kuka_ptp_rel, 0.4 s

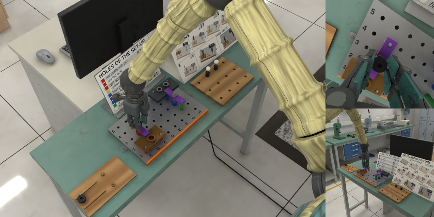R joints 129 25 1 101 -35 -29 17, 725 -408 95, 1 0 -100, -9 -100 -1, 26. Torso joints 768. Camera 274 266 1212, 28 -54 -79, -91 -42 -3

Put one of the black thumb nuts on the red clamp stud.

PTP_REL {A1 -0.32, A2 -7.37, A3 -6.57, A4 0.08, A5 19.92, A6 3.17, A7 32.15}
GRIP(1.8)
SET_torso({t1 -1.5})
